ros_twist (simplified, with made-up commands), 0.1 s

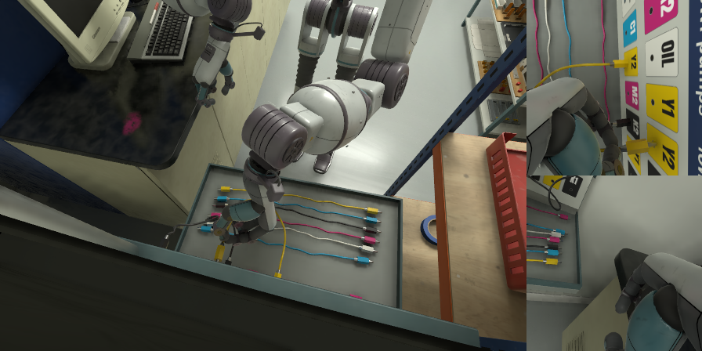R 530 -160 964, 0 -3 -100, 96 -27 1, 17, tips 24 32 133, 25 84 136, 9 54 93. L 887 96 1003, 74 -53 -42, 15 -48 86, 0, tips 25 -49 135, 28 -66 136, 9 -56 79. Base. Camera 947 270 1539, -38 -28 -88, -48 88 -7

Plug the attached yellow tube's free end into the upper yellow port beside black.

right_twist: {linear: {x: 0.000, y: 0.000, z: 0.000}, angular: {x: 0.00, y: 0.00, z: 0.00}}
right_gripper: {position: 0.017}
right_thumb: {thumb_x: 0.000, thumb_y: 0.000, thumb_z: 0.000}
right_index: {index_x: 0.000, index_y: 0.000, index_z: 0.000}
right_middle: {middle_x: 0.000, middle_y: 0.000, middle_z: 0.000}
left_twist: {linear: {x: -0.029, y: -0.006, z: -0.002}, angular: {x: 0.00, y: 0.00, z: 0.00}}
left_gripper: {position: 0.000}
left_thumb: {thumb_x: 0.000, thumb_y: 0.000, thumb_z: 0.000}
left_index: {index_x: 0.000, index_y: 0.000, index_z: 0.000}
left_middle: {middle_x: 0.000, middle_y: 0.000, middle_z: 0.000}
cmd_vel: {linear: {x: 0.000, y: 0.000}, angular: {z: 0.00}}
